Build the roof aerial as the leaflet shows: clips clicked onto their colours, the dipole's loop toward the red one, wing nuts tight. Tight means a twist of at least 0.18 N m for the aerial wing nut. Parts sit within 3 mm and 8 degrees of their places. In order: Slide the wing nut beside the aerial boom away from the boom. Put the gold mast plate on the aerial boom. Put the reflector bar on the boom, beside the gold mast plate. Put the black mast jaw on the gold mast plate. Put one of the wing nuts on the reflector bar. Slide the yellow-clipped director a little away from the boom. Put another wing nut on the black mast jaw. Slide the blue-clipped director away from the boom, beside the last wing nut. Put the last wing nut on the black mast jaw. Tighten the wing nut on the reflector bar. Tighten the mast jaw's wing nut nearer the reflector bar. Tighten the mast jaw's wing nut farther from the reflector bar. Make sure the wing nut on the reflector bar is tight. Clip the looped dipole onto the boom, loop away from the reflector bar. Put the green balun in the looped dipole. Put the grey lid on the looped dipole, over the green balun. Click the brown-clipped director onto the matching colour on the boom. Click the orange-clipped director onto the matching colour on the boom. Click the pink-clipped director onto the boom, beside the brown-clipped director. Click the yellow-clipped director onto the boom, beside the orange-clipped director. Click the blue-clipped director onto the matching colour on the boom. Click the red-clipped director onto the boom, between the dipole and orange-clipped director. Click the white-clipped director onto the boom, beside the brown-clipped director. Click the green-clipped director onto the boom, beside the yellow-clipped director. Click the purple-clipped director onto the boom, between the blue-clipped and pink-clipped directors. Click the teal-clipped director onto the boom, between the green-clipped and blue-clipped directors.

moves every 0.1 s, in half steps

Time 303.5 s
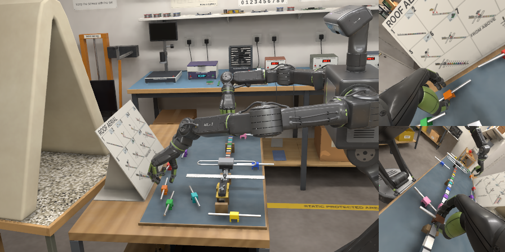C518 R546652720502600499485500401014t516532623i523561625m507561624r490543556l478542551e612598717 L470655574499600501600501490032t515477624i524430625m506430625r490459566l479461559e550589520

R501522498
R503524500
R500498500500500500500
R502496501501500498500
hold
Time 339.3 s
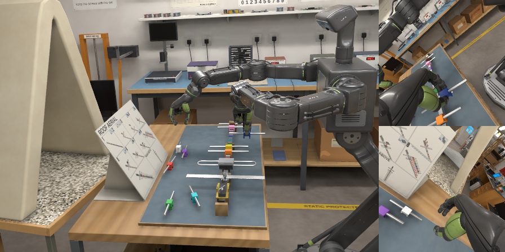C518 R483640695500600500401500512032t514523625i523570625m506570625r490540566l478539559e579590722 L552635635500600501484501401014t515467624i524438625m506438625r491459558l479460553e565590542

L472492617
L473502615t502476491r500499499l500499499
L473508615
L472516614e481506616
L474530599e491514604
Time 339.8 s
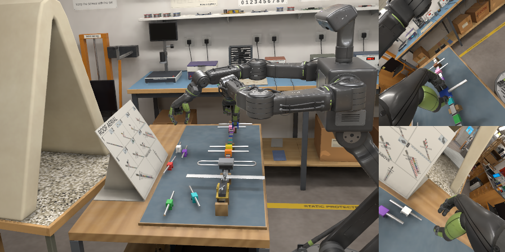C518 R483640695500600500401500512032t514523625i523570625m506570625r490540566l478539559e579590722 L544636670501600500485500401014t515467624i524438625m506438625r490458556l478459551e556590574

L481546574
L490554542
L495544514
L500528500
L501512496
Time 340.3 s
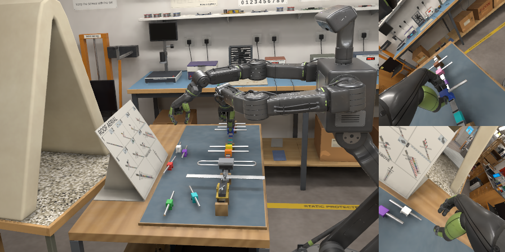C518 R483640695500600500401500512032t514523625i523570625m506570625r490540566l478539559e579590722 L541646682501600501485501401014t515467624i524438625m506438625r490458556l478458551e556596585

hold
hold
hold
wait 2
L502498494
hold
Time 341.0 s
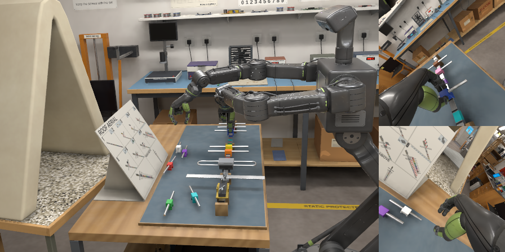C518 R483640695500600500401500512032t514523625i523570625m506570625r490540566l478539559e579590722 L541647681500600501485501401014t515467624i524438625m506438625r490458556l478458551e556597585

hold
hold
L501498498500498500500
L501498498500496500500
L503500497
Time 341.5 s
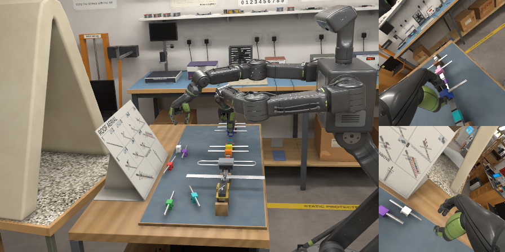C518 R483640695500600500401500512032t514523625i523570625m506570625r490540566l478539559e579590722 L541647681501600501487501401014t515467624i524438625m506438625r490458556l478458551e556597584

L504504498
L504508498
L503508497
L501508498
L501508498
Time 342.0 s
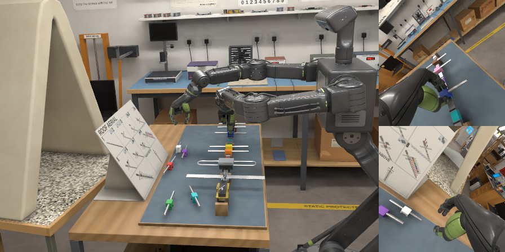C518 R483640695500600500401500512032t514523625i523570625m506570625r490540566l478539559e579590722 L541650681501600501487501401014t515467624i524438625m506438625r490458556l478458551e556598584

L504508498
L503508497
L503508497
L503510497
L503514497
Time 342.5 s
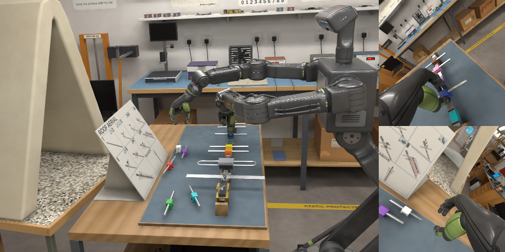C518 R483640695500600500401500512032t514523625i523570625m506570625r490540566l478539559e579590722 L541651681500600501487502401014t515467624i524439625m506438625r490458556l478458551e556599584

L503518497
L503520497
L503524497
L503528497
L501498498500500500500
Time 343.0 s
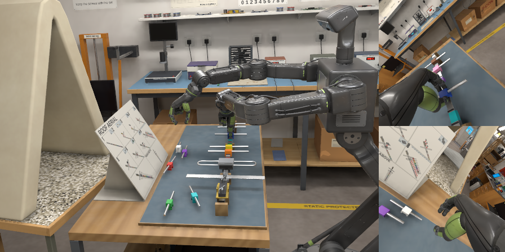C518 R483640695500600500401500512032t514523625i523570625m506570625r490540566l478539559e579590721 L541652681500600502487502401014t514468624i524439625m506438624r490458556l478458551e556600585

hold
hold
hold
hold
hold
L503498497498500499500
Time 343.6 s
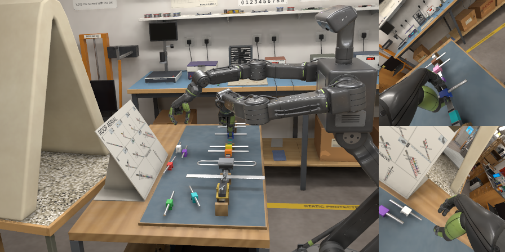C518 R483640695500600500401500512032t514523625i523570625m506570625r490540566l478539559e579590722 L541652681500600502487502401014t514468624i524439625m506438624r490458556l478458551e556600584

hold
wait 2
L503496497t501487496i499506498m500506498
L503494497t500501500i500501500m500501500
Lt500502500i500498500m500498500
L503494497t500504500i500496500m500496500
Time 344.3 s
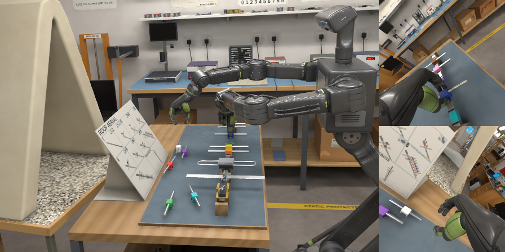C518 R483640695500600500401500512032t514523625i523570625m506570625r490540566l478539559e579590722 L541651681501600501487501401019t514470624i524437626m506436625r490458556l478458551e556600584

L503482497t500505500i500494500m500494500r500501502l500501501
L498466493500496500500i500495500m500494500l501503503
L480452480500484500500t501503500m500498500r500501506l501502505
L458448463500472500500t501501500r500501504
L435458443500460500500e498462453
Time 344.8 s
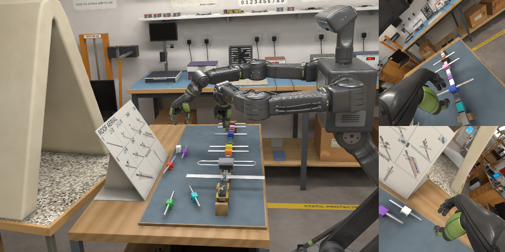C518 R483640695500600500401500512032t514523625i523570625m506570625r490540566l478539559e579590722 L534642676501600501502501400028t515475624i524431625m506432625r490460562l479461556e555594580

L419474429500450500500r500500502l500499503
L410484424500446500500r500500502l500500504
L412490425499446502500r500500502l500500503
L412494425499446502500r500500502
L412496425500446500500r500500502
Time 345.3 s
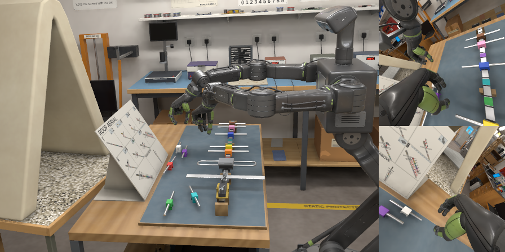C518 R483640695500600500401500512032t514523625i523570625m506570625r490540566l478539559e579590722 L512639657500600501546501411028t515475624i524431625m506432625r490460564l479461559e557588567

L412498425499446502500r500500502e503486484
L410500424499446502500
L410502426500446503500
L412510425499446502500
L413520426499446502500
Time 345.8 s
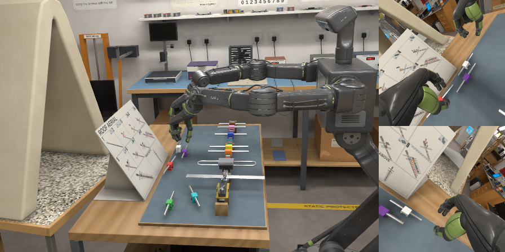C518 R483640695500600500401500512032t514523625i523570625m506570625r490540566l478539559e579590722 L484640635500600501587501450028t515475624i524431625m506432625r490460566l479461559e557587564

L419532432499448502500
L442548451499460502500e493520539
L465560470499474502500
L486554488499486502500
L498538499
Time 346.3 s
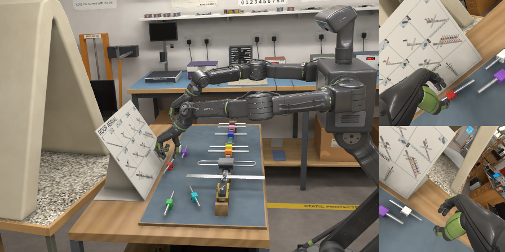C518 R483640695500600500401500512032t514523625i523570625m506570625r490540566l478539559e579590722 L472654625500600501597500476028t515475624i524431625m506432625r490460566l479461559e556592571

L504516501
hold
L503498500
hold
hold
hold
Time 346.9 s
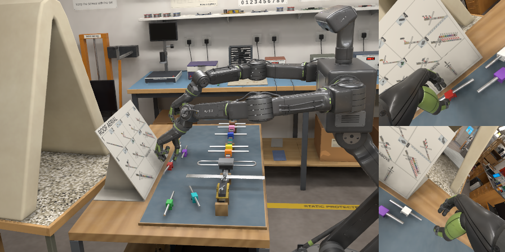C518 R483640695500600500401500512032t514523625i523570625m506570625r490540566l478539559e579590722 L472655625500600501597501476028t515475624i524431625m506432625r490460566l479461559e556594572

hold
L506496500
L507496501
hold
L503498500
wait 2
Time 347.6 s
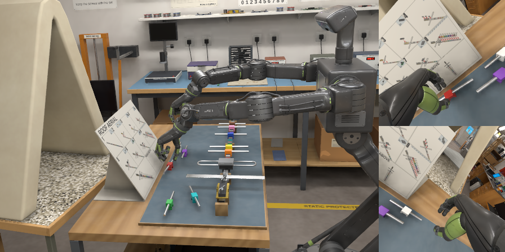C518 R483640695500600500401500512032t514523625i523570625m506570625r490540566l478539559e579590722 L472655625500600501597501476028t515475624i524431625m506432625r490460566l479461559e556594571

L503508503501500498500t500502500i500498500m501498500
L505520504503498500500
L505524504
L504520501
L504512501
